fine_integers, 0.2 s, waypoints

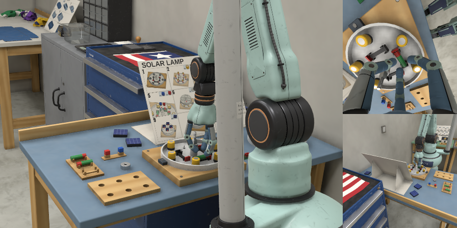R 299 -71 70, 0 -1 -100, -40 92 0, 24, tips 0 -17 147, 24 14 147, -14 8 147. Base. Camera -664 842 655, 73 -60 -34, -62 -78 4
29855,-7072,7046,6386,-30698,76,2440,0,-1678,14657,2426,1359,14674,-1404,769,14666,0,0,0

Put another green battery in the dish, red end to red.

29569,-5228,10491,6378,-30691,70,3762,0,-2415,14657,2544,1516,14673,-2126,1234,14666,5,5,1
